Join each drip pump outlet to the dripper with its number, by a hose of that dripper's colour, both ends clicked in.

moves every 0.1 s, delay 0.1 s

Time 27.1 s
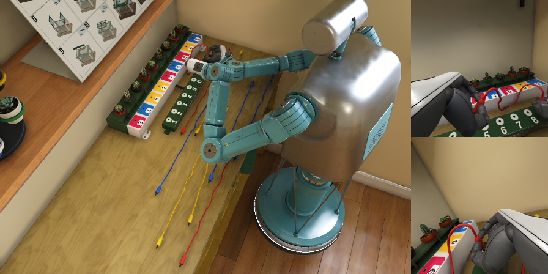C554 R503793582416538539541496591001t518534606i518557608m506545563e602779554 L493770533500582558594520472002t518466606i519443607m506455562e512778437

R501504500
R500506500
R500506500
R500505499
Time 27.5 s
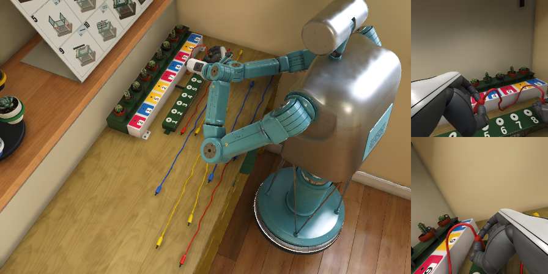C554 R503795582416538539541496591001t518534606i518557608m506545563e603780554 L493770533500582558594520472002t517466606i519443607m506455563e512778437

Rt501511495i503488492
Rt501513494i503486491
Rt501515492i503484489
Rt502517491i504483488
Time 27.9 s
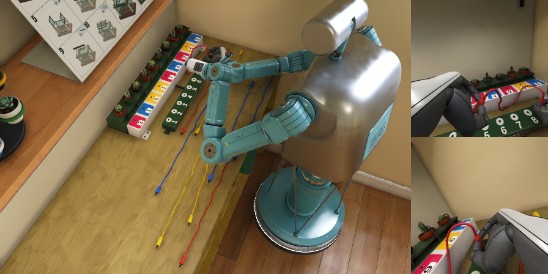C554 R503795582416538539541496591001t518534606i518557608m506545563e603780553 L493770533500582558594520472002t517466606i519443607m506455563e512778437

R500503500t502520488i504481485
R499506500
R499510499e498498502
R499511498i504481486e498497503
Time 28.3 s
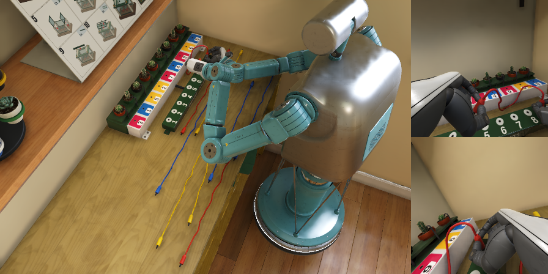C554 R503796582416538540541496591001t519535606i519557608m506545563e603780553 L493770533500582558594520472002t517466606i519443607m506455563e512778437

R499511499e499498502
R500512499
R500513498
R500513498
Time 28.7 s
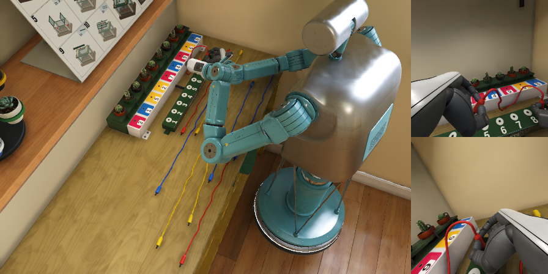C554 R503797582416537540541496591000t520535605i519557608m506545563e602779555 L493770533500582558594520472002t517466606i519443607m506455563e512778437

R500511497e499498501
R500509498
R501507498
R501506499
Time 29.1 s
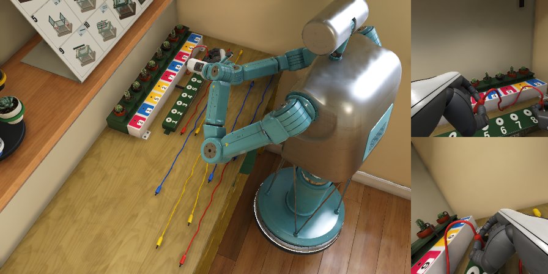C554 R502798582416537540541495591000t520536605i519557608m506545563e601778555 L493770533500581558594520472002t517466606i519443607m506455563e512778437

hold
hold
R500503498t500510495i502489494
R500501498t501500500i500499500
Rt500499500i500501500
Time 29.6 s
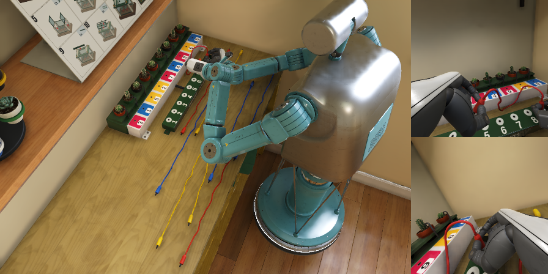C554 R503798582416538540541496591001t520535606i519557608m506545563e601778555 L493770533500582558594520472002t517466606i519443607m506455563e512778437

R501500499t500498500i499501500
R506493497t500498500i500501500
R511484495t500497501i500502499
R514472493t499492502i499510499m500499504 L500500500
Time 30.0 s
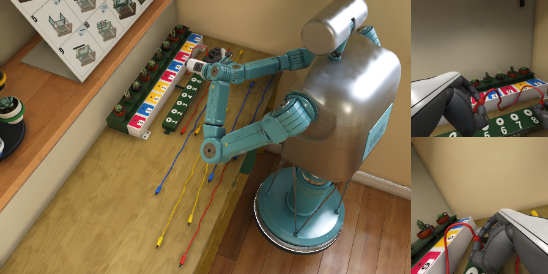C554 R504795581416538539541496591004t520533606i519560609m506545563e603778556 L493770533500582558594520472002t517466606i519443607m506455563e512778437

R514462494500501499500t497487500i498514499m500498507e505495513 L499501502501499500500
R512454499500503493500t496488501i498514500m500499509e494486512 L493503511505495499500
R509450506500506487500t497491501e484477509 L488505521510490498500
R504453519499507484500t499496500m500501504e479470509 L486507526513488498500
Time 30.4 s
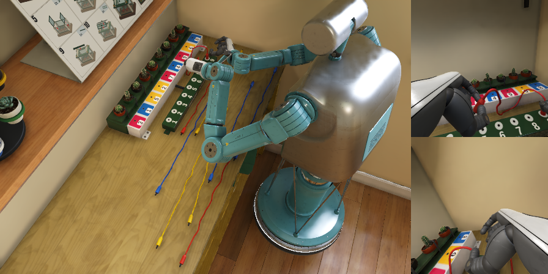C554 R510778580420544542543493590023t517520607i517574608m506543571e604776561 L491771536498578562595520478002t517466606i519443607m506455563e513779439

R500459532499507483500m500500502e480466510 L485507526513488498500t500491495
R498465541499507483500m500500502e481464510 L485507526513488498500t500489494i502511493
R496468544500507484500e482462508 L485507526514487498500t501487493i503513491
R496470546500507484500e482459505 L486507526514487498500t501486492i503515490
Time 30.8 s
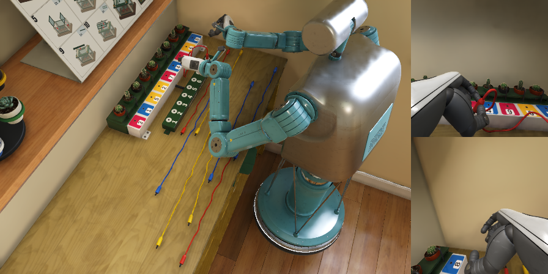C554 R511762594439563548550483585027t516518607i516576608m506543574e596762565 L484773548488565575598519500002t517466606i519443607m506455563e519783448

R496471545499507484500e482453503 L485506526513487499500t502484492i504516489e515503526
R496473541499507485500e483448501 L485506527513487499500t502482490i504518487e507497525
R497476537500506487500e485449495 L485506527513488498500t503483491e501491524
R499485523500503492500e491468494 L485506526514488498500t502484492i504517488e501489525
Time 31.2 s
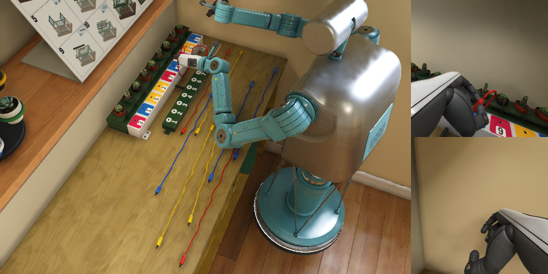C554 R511751613460575552553472580027t516518607i516576608m506543574e588742567 L477775560474550583597514522001t516465605i519443607m506455563e525785458

R500494508 L486505525514487498500e508490529
L486506525513487498500t503483491i504518487e512490533
R499501500501500501500 L487505523511489498500
L493503514507494499500
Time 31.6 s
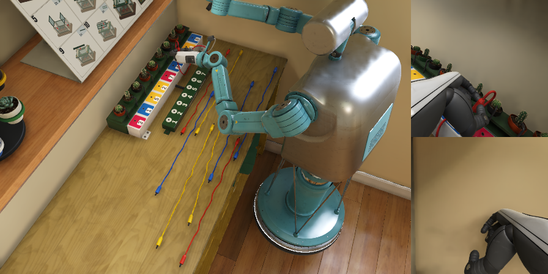C554 R511748617465577553553470579027t516518607i516576608m506543574e585734565 L471777571460535585591504541001t516465605i519443607m506455563e528780471

L498501504
Lt502487494i503515490m500500499
Lt501491496i502512492m500499498
Lt501494498i502509494
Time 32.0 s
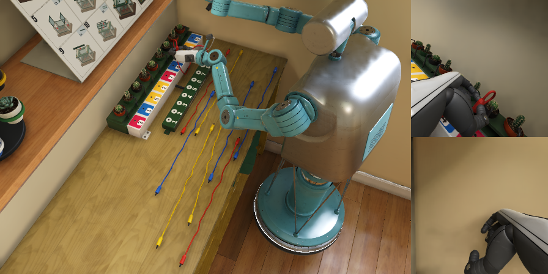C554 R511748617464577553553470579027t516518607i516576608m506543574e585734565 L470777574458532585590502544001t517465605i519443607m506455562e530778476

Lm500499500
Li498508495m500500501
hold
hold
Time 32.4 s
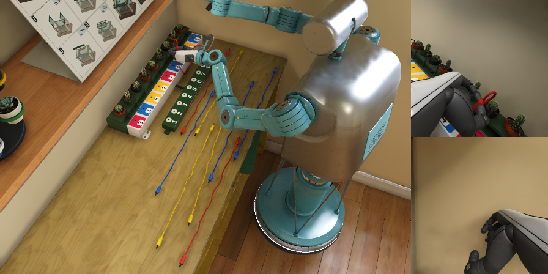C554 R511748617464577553553470579027t516518607i516576608m506543574e585734565 L470777574458532585590502544002t516466606i519443608m506454562e530778475

hold
L501502502
L503508512501500497500e499491510
L506514522502500495500e498483517
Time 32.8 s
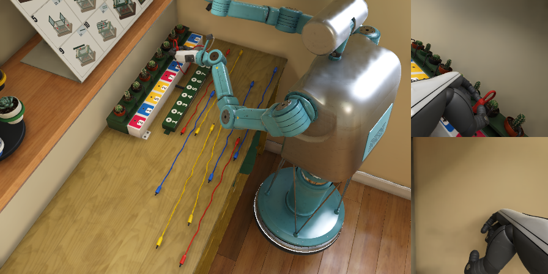C554 R511748617464577553553470579027t516518607i516576608m506543574e585734565 L470778574458532585590502544002t517466606i519443608m506454562e530778476

L505518518502499495500t502492496i502510493m500501500e498485514
L502519508501499496500e498492507
L500513502t502490495i502510495e498497501
Li502509496
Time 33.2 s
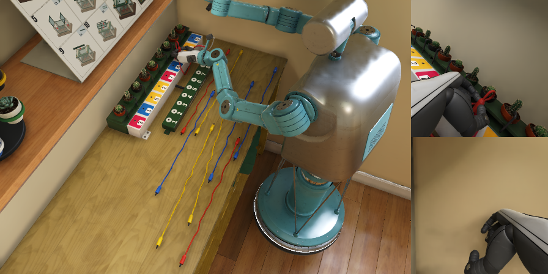C554 R510748617464577553553470579027t516518607i516576608m506543574e585734565 L472786581459532585589495545002t517466606i519443607m506455562e529773481

L500501500
hold
hold
L500502500
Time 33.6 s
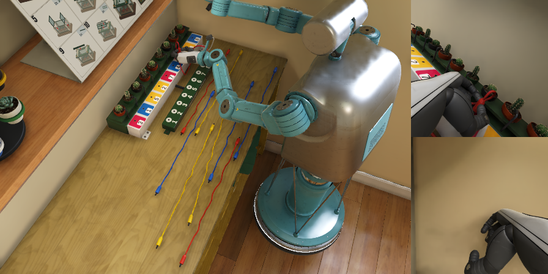C554 R511748617464577553553470579027t516518607i516576608m506543574e585734565 L472786581459533585589495545001t517465606i519443608m506455562e529772481

L500504499e497499498
L500507500e496498498
R500500500 L499507500e497498499
L500505500e499499500
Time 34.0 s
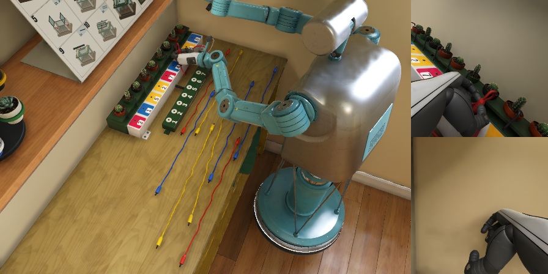C554 R511748617464577553553470579027t516518607i516576608m506543574e585734565 L471788581459532585589495545001t517465606i520443608m506455562e528772481

Lt501488494i501512493e500500499
Lt502486493i502513492
Lt502484492i501515491
Lt502482490i500516489
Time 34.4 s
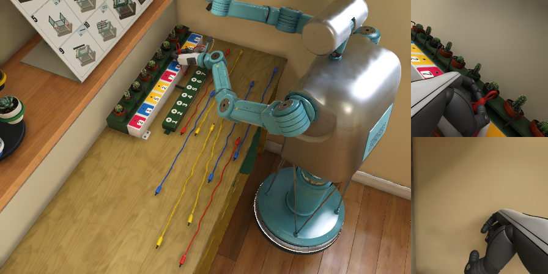C554 R511748617464577553553470579027t516518607i516576608m506543574e586734565 L472788581459533585589495545001t518465606i520444608m506455562e528772481

Lt503481489i504518487
Lt503479488i505519486
L501503500
L502507500
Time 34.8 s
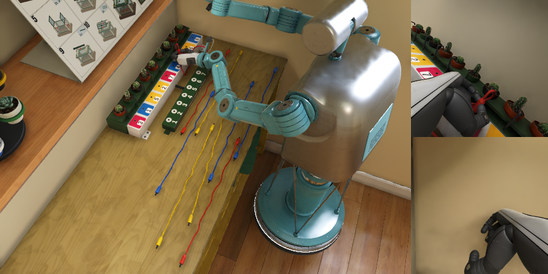C554 R511748617464577553553470579027t516518607i516576608m506543574e585734565 L471788581459533585589495545001t518465606i518443608m506455562e528771481

L503510500
L503512500
L503512500e501500500
L503513500
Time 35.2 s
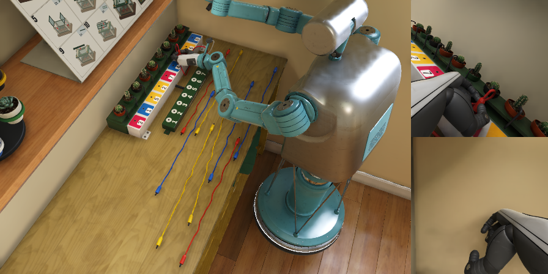C554 R511748617464577553553470579027t516518607i516576608m506543574e585734565 L471789581459532585589495545000t519464606i518443608m506455562e528772481

L503514500
L504515500
L503515500
L503512500
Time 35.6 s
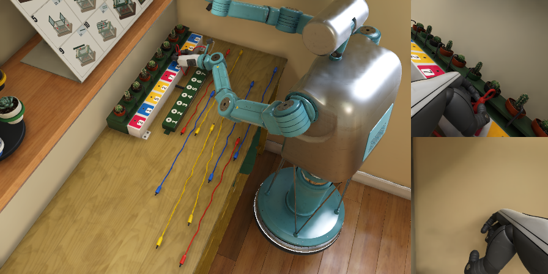C554 R511748617464577553553470579027t516518607i516576608m506543574e585734565 L472790581459532585589496545000t519464606i518443608m506455562e528771481

L502510500500500498500
hold
hold
L504512500
L505514500
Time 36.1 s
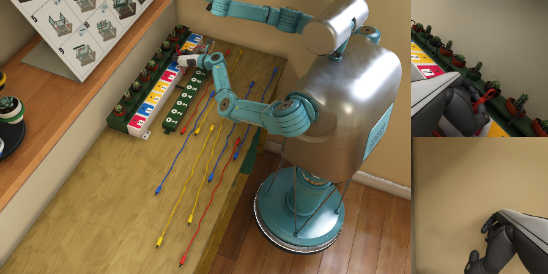C554 R511748617464577553553470579027t516518607i516576608m506543574e586734565 L472790581459532585590496544000t519464606i518443608m506455562e528771481

L505513499
L504511499
hold
L504510499
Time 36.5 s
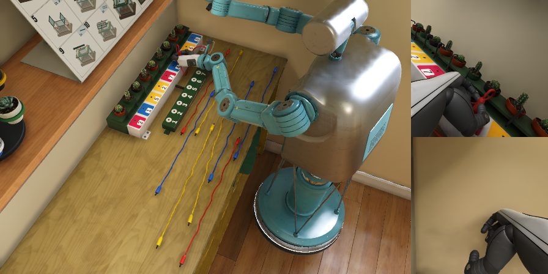C554 R511748617464577553553470579027t516518607i516576608m506543574e585734565 L472790581459532586590496544000t519464606i518443608m506455562e528771481

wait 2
Rt500506500i500494500 L504506499t501484490i504517488m500500501
Ri501490500 L504502499t499497497i501504495m500501505
Ri501495500 L503501500t498511502i499487499m500501506
Ri501495500 L503500499t498516502i498482499m500502508
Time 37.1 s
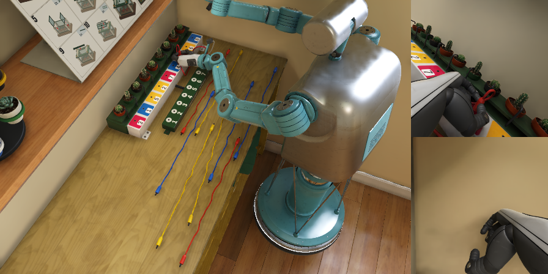C554 R511748617464577553553470579021t516521607i517571608m506543574e586734565 L472790580460533585590495544000t518464605i518442608m506455564e528772481

Ri500497500 L504494493t498518502i497481500m500500508
Rt500499500 L505486488t499511501i499490500m500499509
Rt501502498i501494498m500500499 L507473485t500505499i500497500m500499505e489504484
R500501499500499499500t501502500i500499500m499500500 L507465485499501500500t501501499i500501500m500500501e486500485
